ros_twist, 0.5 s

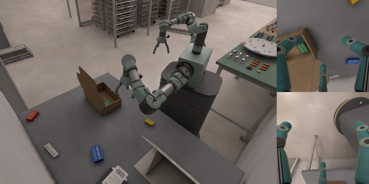R 395 -259 179, 0 0 -100, -65 76 0, 142, tips 0 -82 146, 71 41 147, -70 41 147. L 309 463 210, 3 7 -100, -99 12 -2, 96, tips 0 56 146, 49 -28 146, -49 -28 147. Base. Camera -152 1166 976, 35 -66 -67, -86 -51 5

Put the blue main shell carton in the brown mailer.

right_twist: {linear: {x: 0.000, y: 0.000, z: 0.000}, angular: {x: 0.00, y: 0.00, z: 0.00}}
right_gripper: {position: 0.142}
right_thumb: {thumb_x: 0.000, thumb_y: 0.000, thumb_z: 0.000}
right_index: {index_x: 0.000, index_y: 0.000, index_z: 0.000}
right_middle: {middle_x: 0.000, middle_y: 0.000, middle_z: 0.000}
left_twist: {linear: {x: -0.086, y: 0.181, z: -0.115}, angular: {x: 0.06, y: -0.02, z: 0.01}}
left_gripper: {position: 0.096}
left_thumb: {thumb_x: 0.000, thumb_y: 0.000, thumb_z: 0.000}
left_index: {index_x: 0.000, index_y: 0.000, index_z: 0.000}
left_middle: {middle_x: 0.000, middle_y: 0.000, middle_z: 0.000}
cmd_vel: {linear: {x: 0.000, y: 0.000}, angular: {z: 0.000}}
